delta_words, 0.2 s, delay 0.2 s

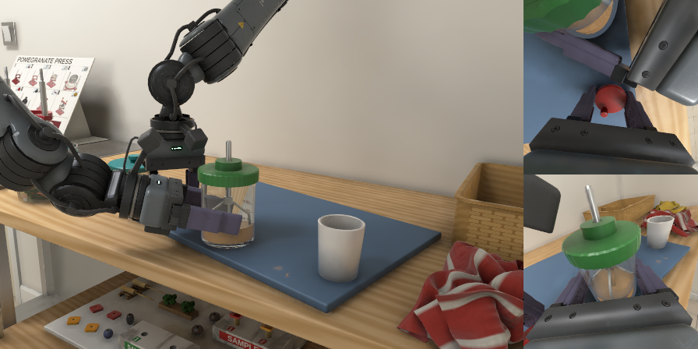R -44 222 625, 95 23 19, 19 0 -98, 79. L -141 247 713, 0 100 0, -92 0 -40, 50. Base. Camera 275, 1 25 97, 100 -3 0

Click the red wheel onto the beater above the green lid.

R right 0 tipaway 0 close 17 L right 1 up 44 close 17 B500500500
